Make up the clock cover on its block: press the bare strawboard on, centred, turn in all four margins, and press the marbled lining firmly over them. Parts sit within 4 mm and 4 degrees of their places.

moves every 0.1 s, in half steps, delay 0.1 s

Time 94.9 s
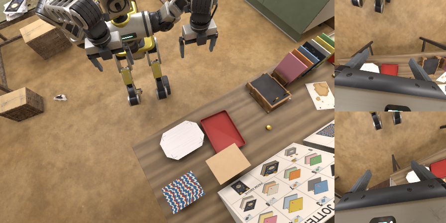C567 R442628351500600500598500521110e387597391 L519640372500600500598500520110e532607439

hold
R500496500 L500496500
R500486500e500486500 L500486500e500486500
R500472500e500470500 L500472500e500470500
R500460500e500458500 L500460500e500460500
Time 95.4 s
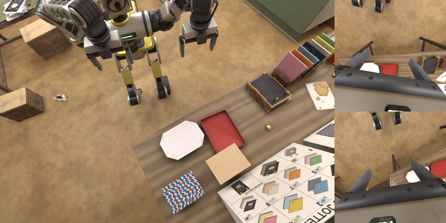C567 R442626351500600500598500521110e387597391 L519638372500600500598500520110e532606439

R500450500e504458500 L500450500e498456498
R500448500e504458498 L500448500e496454498
R500454500e502458498 L500454500e498456500
R500458500e500458500 L500458500e500458500
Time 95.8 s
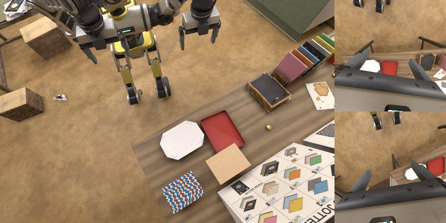C567 R441615351500600500598500521110e388588391 L519628372500600500598500520110e532597439

R500460500e500458500 L500460500e500458500
R500460500e500458500 L500460500e500458500
R500456500e500458500 L500456500e500458500
R500458500e500458500 L500458500e500458500
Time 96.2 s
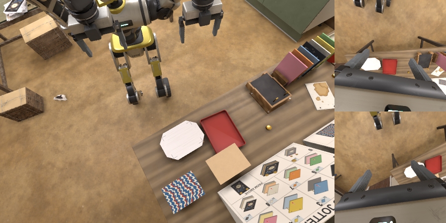C567 R441606351500600500598500520110e388579391 L519619372500600500598500520110e532588439

R500460500e500458500 L500460500e500458500
R500460500e500458500 L500460500e500458500
R500456500e500458500 L500458500e500458500
R500462500e498458500 L500462500e502460500
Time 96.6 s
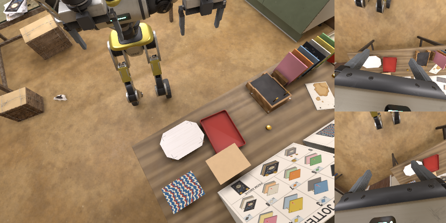C567 R441597351500600500598500521110e388570391 L519610372500600500598500520110e532579439

R500474500e494458500 L500474500e506466502
L500490500
L500498500
R500500500
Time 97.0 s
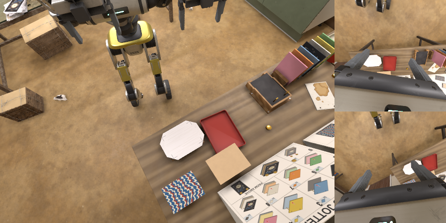C567 R441593351500600500598500521110e387562391 L519605372500600500598500520110e532572439

hold
hold
hold
B505500502
B515500506
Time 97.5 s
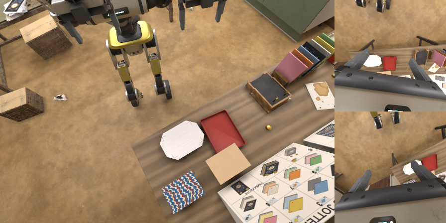C567 R442593351500600500598500521110e387562391 L519605372500600500598500521110e532572439

B528500511
B540501516
B549501519
B556501522
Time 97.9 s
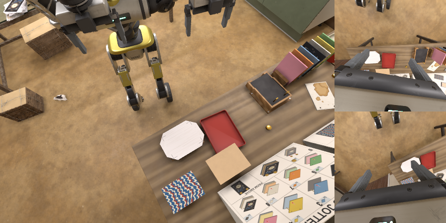C567 R448593339500600500597500524110e391562380 L525605363500600500597500524110e535572432

B562501525
B566502527
B567502527
R502500500 B565502526
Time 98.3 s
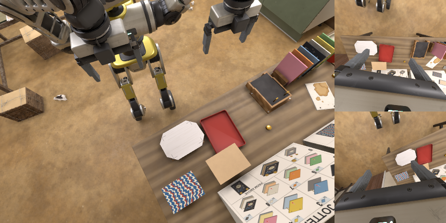C567 R463593315500600500595500531110e402562353 L538605344500600500595500531110e542572415

L500500502 B561501524
B555501522
B548501520
B539501516
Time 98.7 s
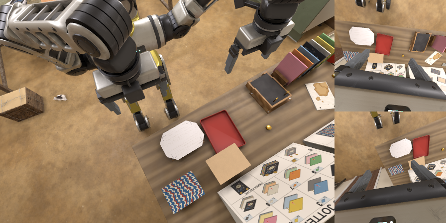C567 R478593293500600500593500538110e416562326 L551605327500600500593500538110e551572398

B528500511
L498498502 B516500506
hold
hold
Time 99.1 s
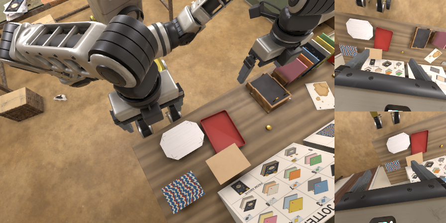C567 R485593284500600500591500541110e424563313 L557605321500600500591500541110e555572390

hold
hold
hold
hold
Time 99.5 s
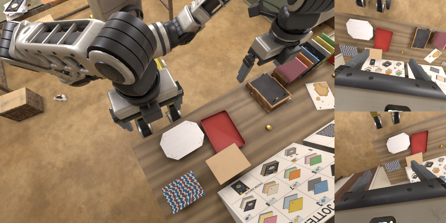C567 R485593285500600500591500541110e424562313 L557605321500600500591500540110e555572390

hold
R494524500506512498500e481504481 L495528512498492504500
R488548497510524496500e461506468 L493560524498484506500
R486560495514530495500e454512460 L493586534498476508500
R486560497514532495500e456512462 L490596540496472510500
